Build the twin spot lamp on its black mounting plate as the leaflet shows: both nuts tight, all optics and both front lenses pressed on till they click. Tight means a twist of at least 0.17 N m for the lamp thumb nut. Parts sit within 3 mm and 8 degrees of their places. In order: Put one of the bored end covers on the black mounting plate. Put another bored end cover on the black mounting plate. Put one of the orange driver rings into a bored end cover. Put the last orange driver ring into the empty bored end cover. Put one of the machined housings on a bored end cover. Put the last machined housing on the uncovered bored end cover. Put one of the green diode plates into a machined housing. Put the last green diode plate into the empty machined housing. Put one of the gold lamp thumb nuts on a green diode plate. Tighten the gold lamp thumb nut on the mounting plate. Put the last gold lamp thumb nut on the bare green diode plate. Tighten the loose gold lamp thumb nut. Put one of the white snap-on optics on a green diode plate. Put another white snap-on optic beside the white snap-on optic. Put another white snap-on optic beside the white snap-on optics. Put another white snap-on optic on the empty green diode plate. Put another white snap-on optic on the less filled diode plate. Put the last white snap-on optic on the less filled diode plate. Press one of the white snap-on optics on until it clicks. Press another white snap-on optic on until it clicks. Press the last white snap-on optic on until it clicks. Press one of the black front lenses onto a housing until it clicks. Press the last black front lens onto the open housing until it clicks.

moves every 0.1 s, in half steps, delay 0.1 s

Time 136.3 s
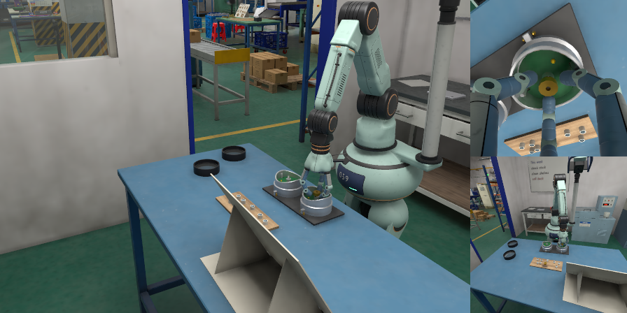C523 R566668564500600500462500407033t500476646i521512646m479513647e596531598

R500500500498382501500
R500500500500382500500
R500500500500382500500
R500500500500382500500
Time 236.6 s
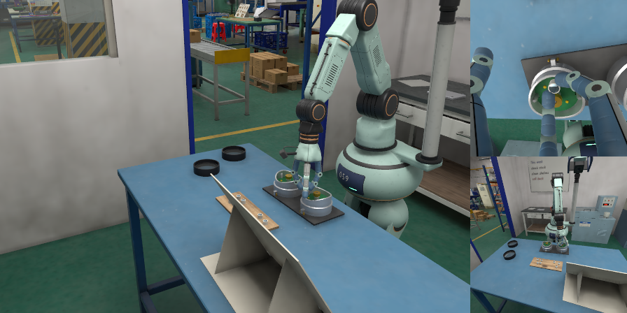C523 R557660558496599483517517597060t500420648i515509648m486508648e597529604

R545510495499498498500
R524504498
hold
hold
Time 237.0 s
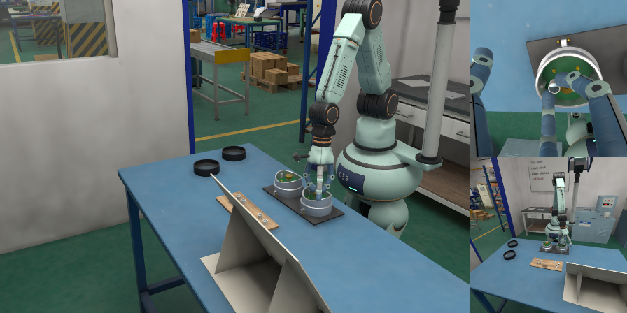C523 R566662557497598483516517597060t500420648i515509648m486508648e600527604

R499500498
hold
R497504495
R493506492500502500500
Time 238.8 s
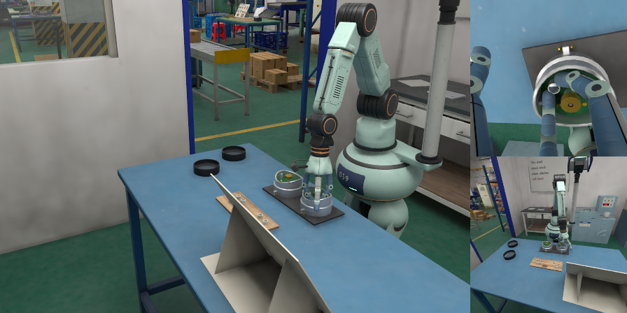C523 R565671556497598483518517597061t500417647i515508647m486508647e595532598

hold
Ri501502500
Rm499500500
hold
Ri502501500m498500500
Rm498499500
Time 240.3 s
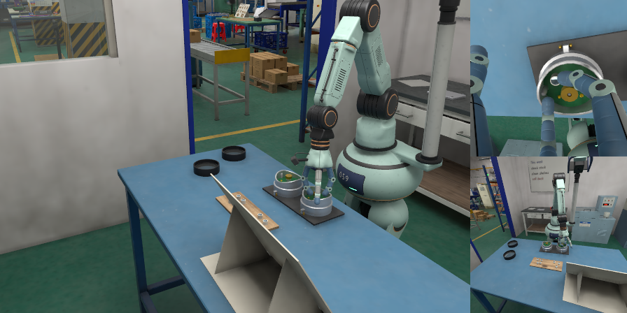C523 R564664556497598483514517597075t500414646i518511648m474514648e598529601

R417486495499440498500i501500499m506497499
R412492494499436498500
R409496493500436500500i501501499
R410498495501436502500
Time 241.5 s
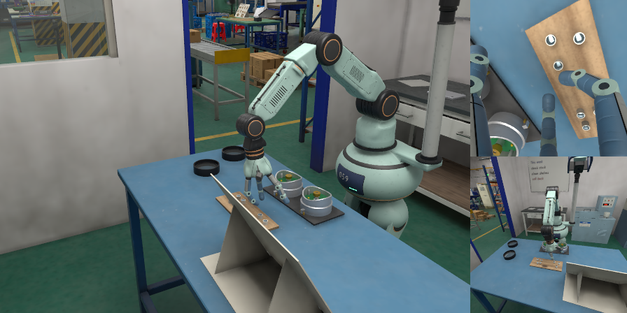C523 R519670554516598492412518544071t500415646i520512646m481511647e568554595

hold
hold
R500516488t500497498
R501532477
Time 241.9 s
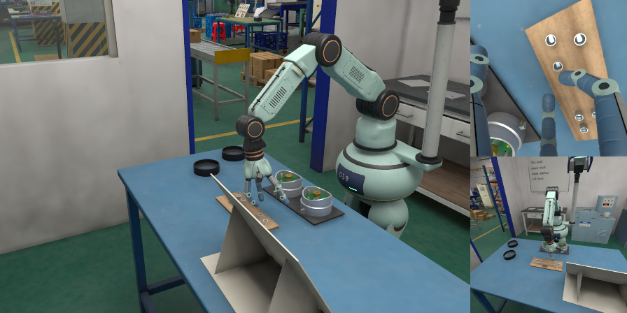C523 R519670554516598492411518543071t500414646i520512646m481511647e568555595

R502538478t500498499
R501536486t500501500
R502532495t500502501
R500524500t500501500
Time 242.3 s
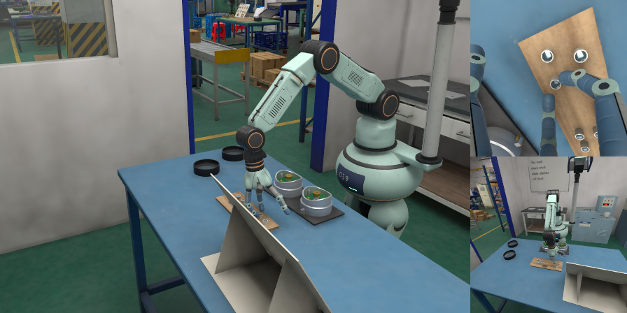C523 R519678550516598492412518543072t500413645i520512646m481511647e566560591

R498512501t500502501
Rt500501501
R500500500t500502501
Rt500500501
Rt500499499i498499500m502499500
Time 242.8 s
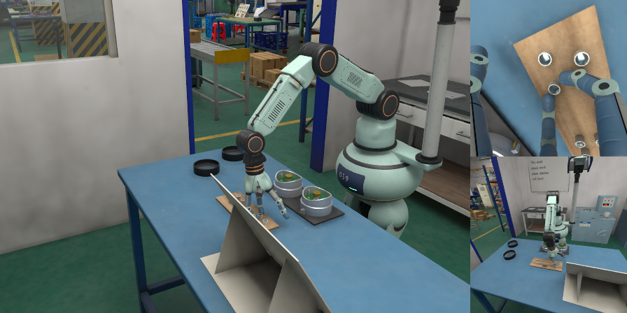C523 R519681550516598492411518543071t500414646i520512646m481511647e565562591

Rt500498499
Rt500497498
Rt500499500i498499500m502499500
hold
Ri498499500m502499500
Rt500499499
Ri498499500m502499500
Rm502499500
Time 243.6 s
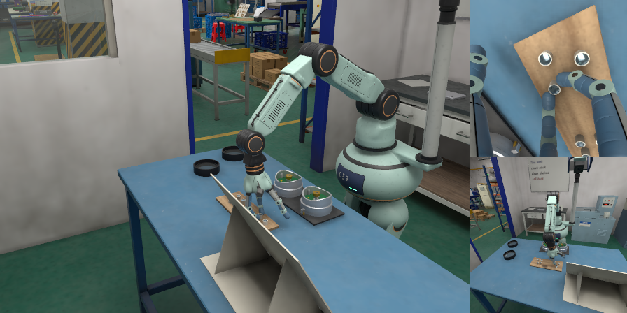C523 R519681550516598492411518543067t500413645i517510646m484509647e565562591

Rt500500501i498499500m502499500
Rt500502501m502499500
Rt500500501i498499500m502499499
hold
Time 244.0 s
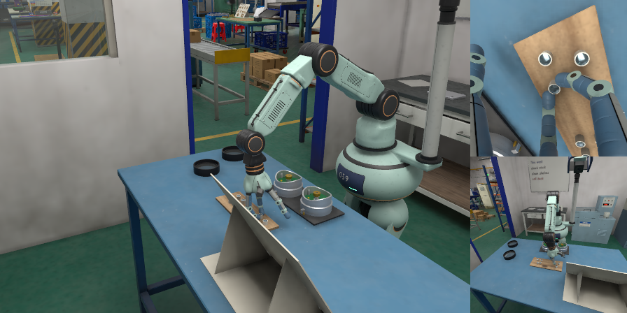C523 R519681550516598492411518543066t500412645i516509647m485509647e565562591

Ri499499500m502499500
hold
R500498500
R500492500i498500500m503500499
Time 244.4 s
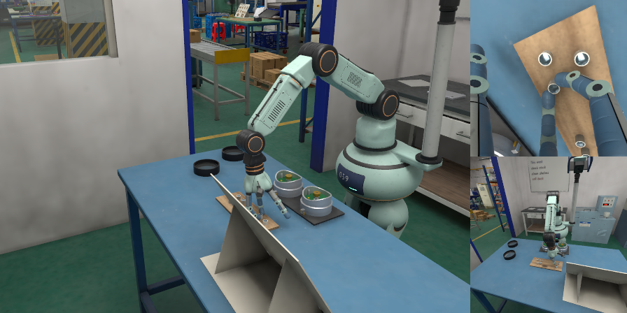C523 R519681550516598492411518543066t500411645i515508647m486508648e565562591

R500482500t500499500i498501500
R504464500500498500500m503500499
R513444502500496500500
R526424506500496500500
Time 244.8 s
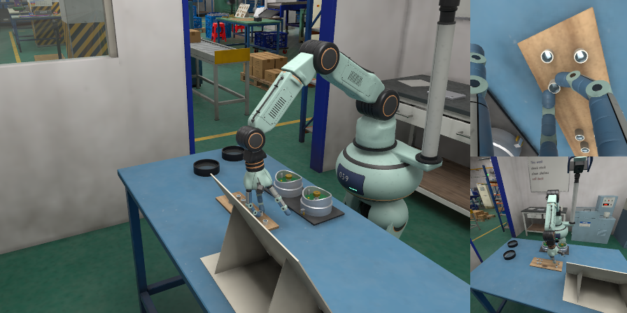C523 R519677550516598492411518543066t500411645i516509648m486508647e566559591

R543418511502494499500
R570438519502494499500
R593466524500494500500
R606484526500494500500
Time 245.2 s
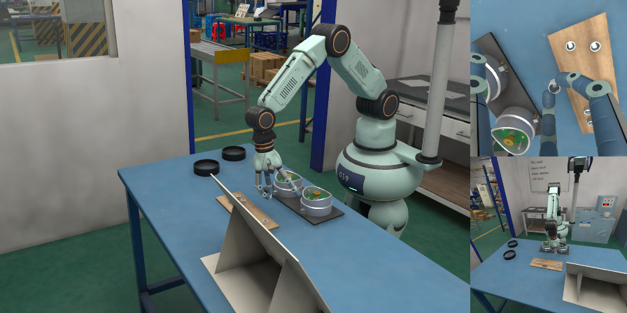C523 R529661553516599493410517539066t500411645i516509648m486508648e576546596

R609496527502494499500
R609502527501494497500
R606504526501494497500
R594508526502494499500
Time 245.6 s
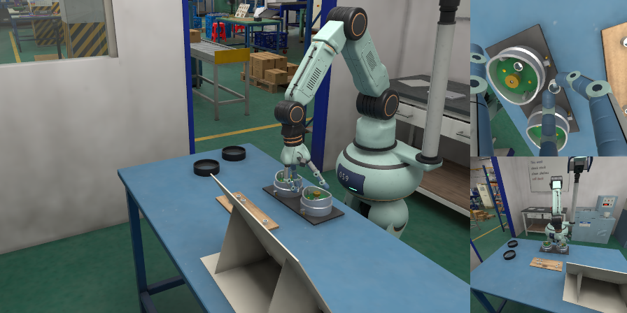C523 R552659558516599493408517535066t500411645i516509648m486508648e589534600

R580510520
R563512515501496497500
R548510512
R526506506
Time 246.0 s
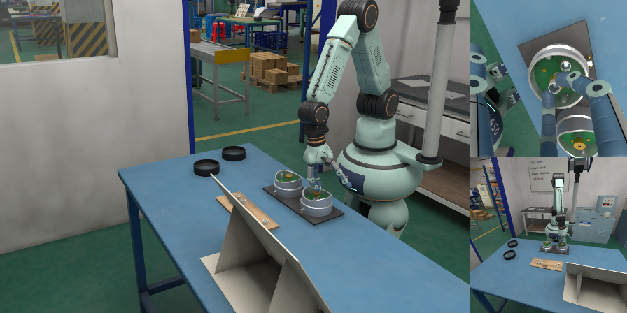C523 R570661563516599495407517532066t500411645i516509648m486508648e597529602

R508502502
hold
hold
R503502496
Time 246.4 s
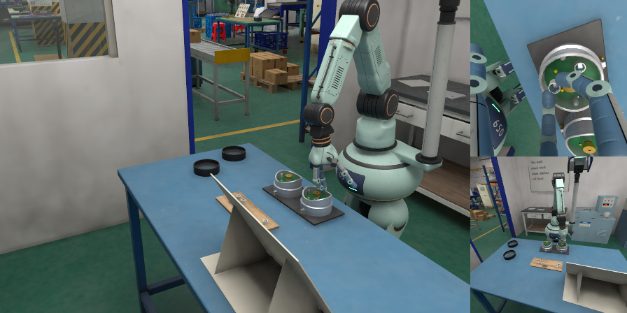C523 R574662563517598495407518531066t500411645i516509648m486508648e598529602

R505504493
R503510494
R503516496
R502524499
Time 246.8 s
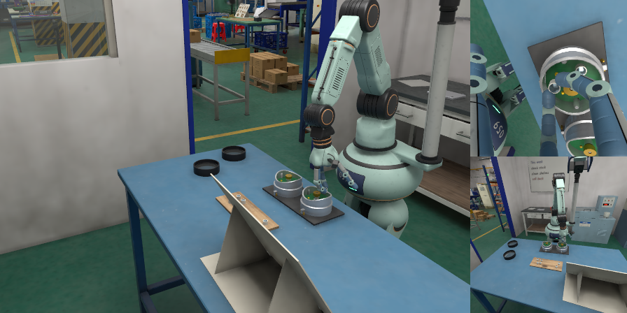C523 R574663562517598495407518531066t500411645i516509648m486508648e597529601

R500528500
R500524500
R500518500
R500512500
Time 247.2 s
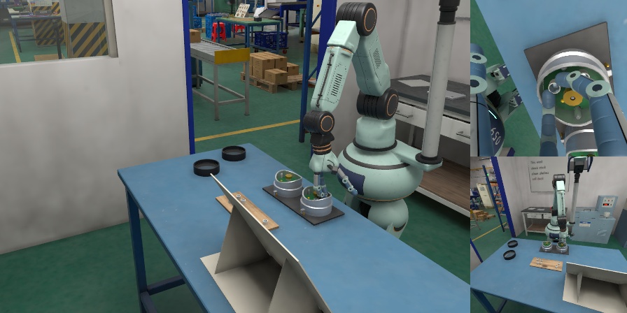C523 R574669562517598495407518531066t500411645i516509648m486508648e594532598

R500508500
hold
hold
hold
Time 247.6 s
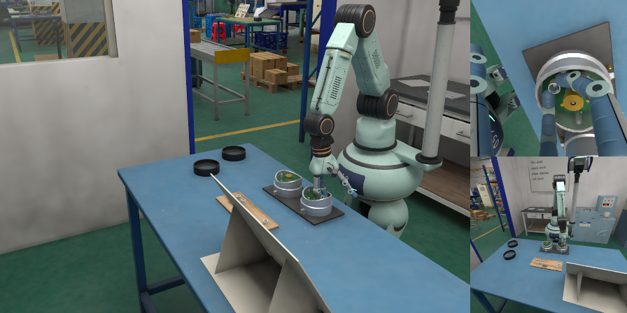C523 R574671562517598495407518531066t500411645i516509648m486508648e593533597

Ri501501500m499501500
hold
hold
Ri501501500m499501500
hold
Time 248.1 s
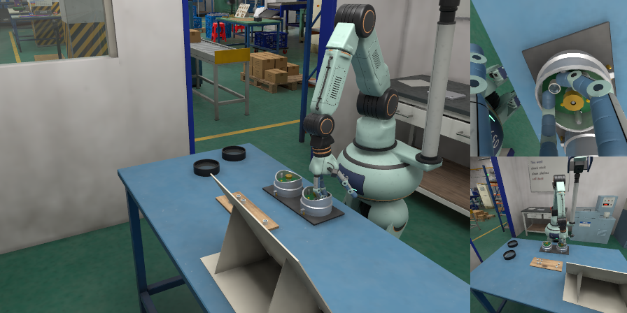C523 R575671562517598495407518531068t500411645i517510648m485509648e593533597

Ri501501500
Ri501500500m499500500
Ri501500500
Ri501500500m499500500
hold
Ri501501500m499501500
hold
R500498500t500505501i501501499m496502499
R500490500
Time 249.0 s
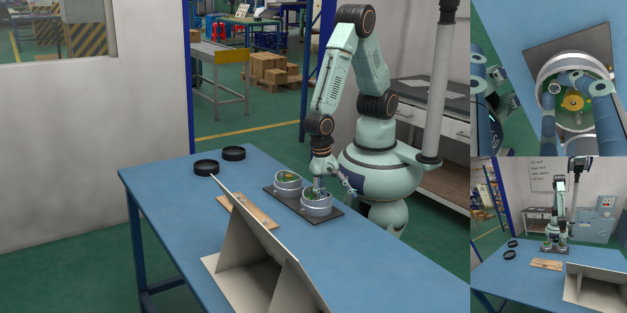C523 R575671562517598495407518531071t500411645i519511648m484510648e593533597

R500480500t500504501i501500499
R500470500
R495464498500496500500t500499500
R464470488500480500500
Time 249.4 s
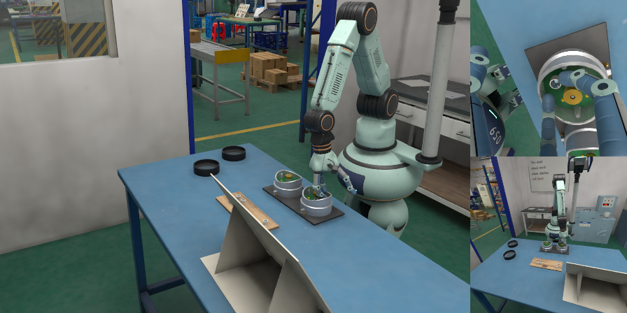C523 R575666562517598495407518531070t500416646i519511647m480511647e596531600

R429480475500464500500
R404488466500452500500
R392490462500444500500
R386496460498440501500
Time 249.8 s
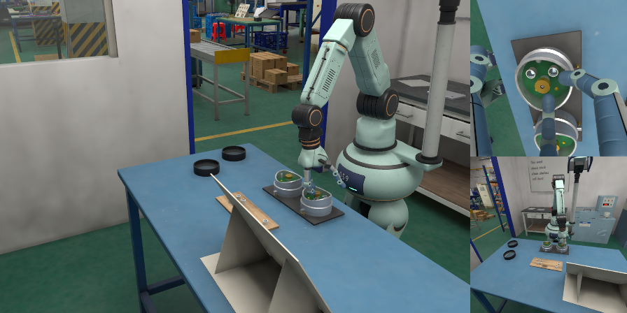C523 R561661558518598499402518508071t500415646i520511647m480511647e592534598

R387500462498440501500
R389500461500442500500
R392504462499444503500
R404520466499448503500
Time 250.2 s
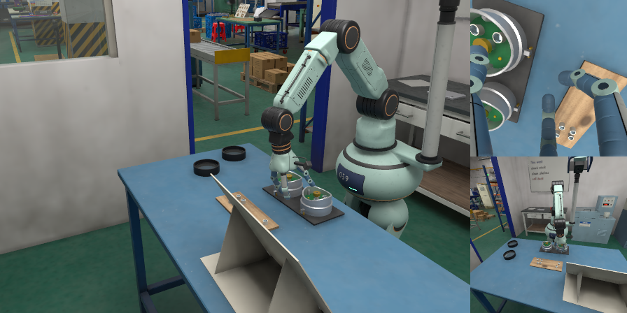C523 R537660550517598506408518465071t500415646i520511647m480511647e579546591

R426534474499454503500
R451542481498462501500
R475542488498474501500
R491528496499486503500
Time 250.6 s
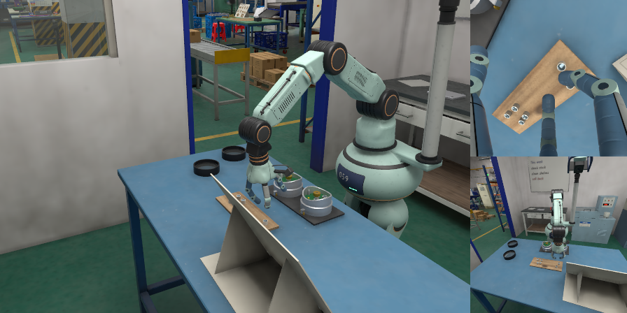C523 R519668544514598512428518434071t500415646i520511647m480511647e569563584

R497510499
hold
hold
R511516496t500498499
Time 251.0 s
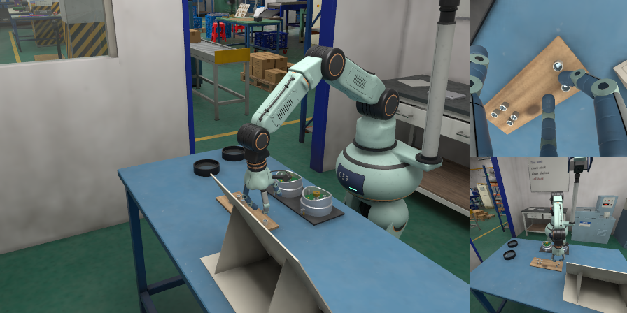C523 R519670544512598512430518431071t500415646i520511647m480511647e569563583

R521532493
R519538494t500498499
R514536497
R506532499t500499500
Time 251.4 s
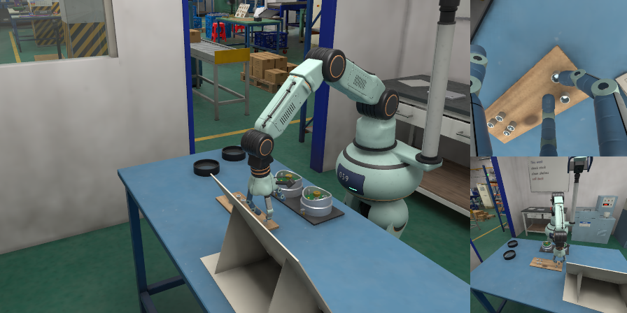C523 R522676543512598512430518431072t500413645i520511647m480511647e569565582

R503524501
R500512500t500499500
hold
R500500500
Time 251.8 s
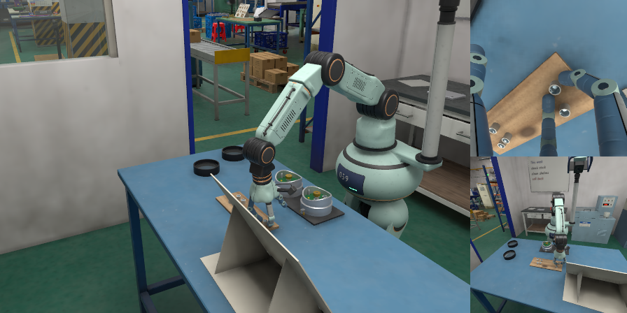C523 R523681543512598512430517431073t500412645i520511647m480511647e568567581

hold
Ri498499500m502499500
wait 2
Ri498499500m502499500
hold
Ri498499500m502499500
hold
Ri498499500m502499500
hold
Ri498499500m502499500
hold
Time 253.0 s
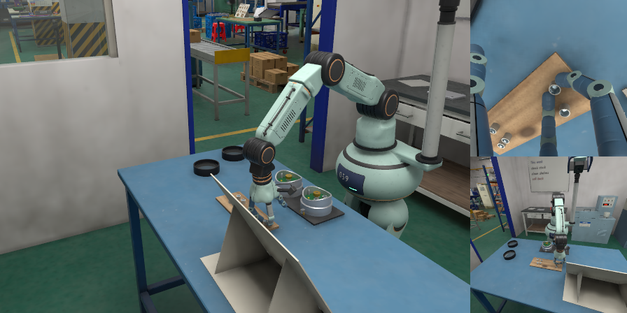C523 R523681543512598512430517431067t500411645i515509647m484509647e568567581

Ri498499500m502499500
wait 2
Rm502500500
hold
R500492500i498500500m502501500
R500482500
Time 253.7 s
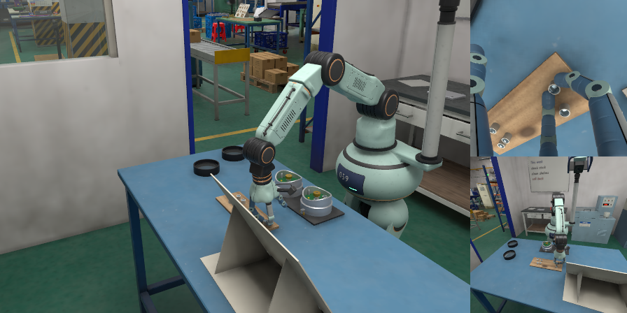C523 R523681543512598512430517431066t500411645i515508647m485508647e568567581

R504464503500494500500i498501500m502500500
R508448507500486500500
R518428513500480500500
R534420520500474500500
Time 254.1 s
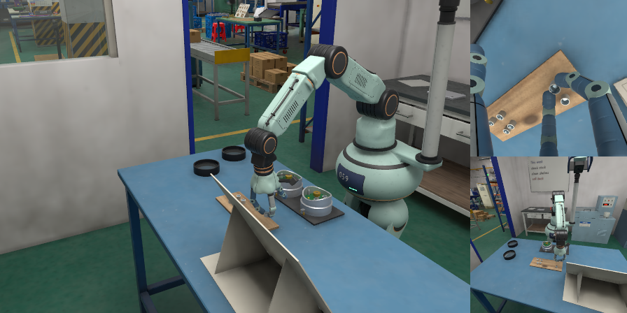C523 R524671544511599513435517426066t500411645i515509648m485509648e571562582

R556436535500472500500
R577462549502472499500
R588482556502472499500
R590494560502472499500
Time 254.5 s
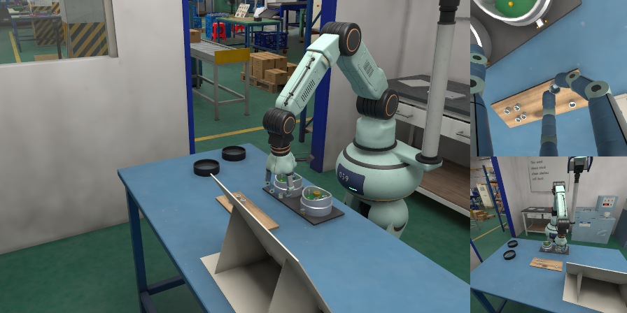C523 R537660552508599515452517414066t500411645i515509648m485509648e581546589

R592500559502472499500
R588504556501472497500
R578508550501474497500
R567510543502478499500
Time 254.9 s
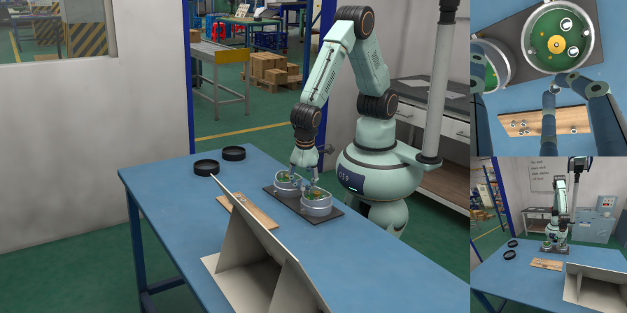C523 R556660565505599516471517406066t500411645i515509648m485509648e592534596

R553512534502484499500
R540510526500488500500
R519506514
hold
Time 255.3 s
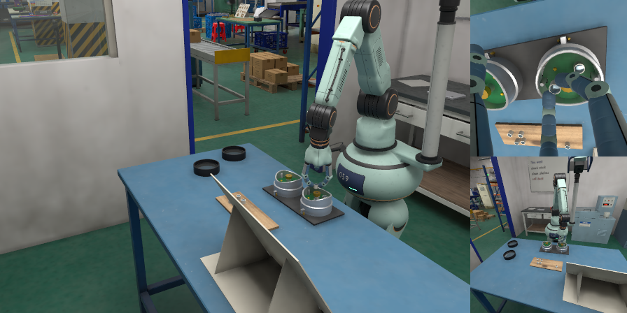C523 R567662571502599517482517403066t500411645i515509648m485509648e598530600

R500500500501500497500
hold
hold
R504502503
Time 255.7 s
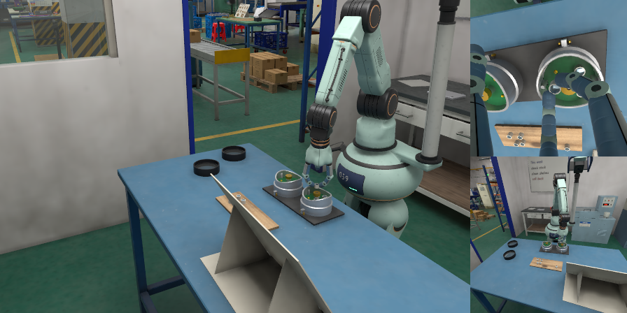C523 R567662571503598517482517403066t500411645i515509648m485509648e598530600

R506506506
R506510506
R505516504
R501524502
